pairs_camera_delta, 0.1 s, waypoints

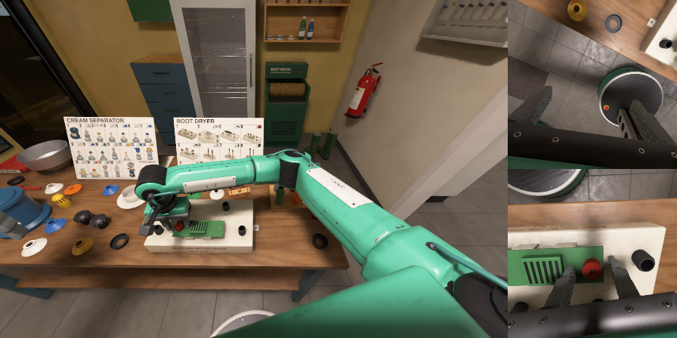R -249 187 560, -1 73 68, -99 8 -11, 49. L -501 129 305, 0 74 67, 97 -17 19, 110. Base. Head -15 42. Camera 617, 0 -74 -67

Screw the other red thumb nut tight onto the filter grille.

R: position x=+3 y=-4 z=-4 rotation rx=+0.3 ry=-0.2 rz=+0.2 | L: position x=+0 y=+0 z=+0 rotation rx=+0.0 ry=-0.1 rz=+0.1 | base forward=+1 left=+0 turn_left=+0.0 | head pan=+0.9 tilt=+0.0
